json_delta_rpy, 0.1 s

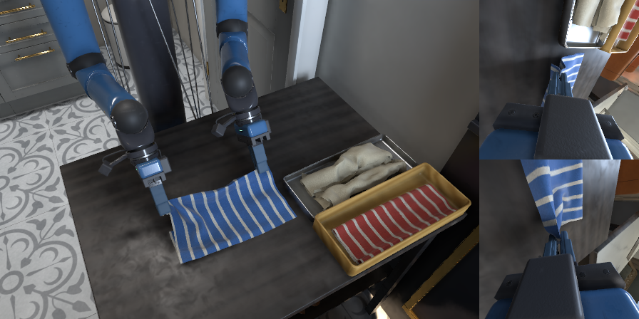R 505 -179 66, 59 0 -81, 81 0 59, 10. L 504 84 66, 58 0 -81, 81 0 58, 3. Base. Camera 1011 -237 790, -58 30 -76, 46 89 -1

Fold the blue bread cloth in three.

{"right": {"position": {"x": -4.2, "y": 0.9, "z": -5.1}, "grip": 0.09}, "left": {"position": {"x": -4.7, "y": 0.1, "z": -4.7}, "rotation": {"roll": 0.0, "pitch": 0.2, "yaw": 0.0}, "grip": 0.05}}
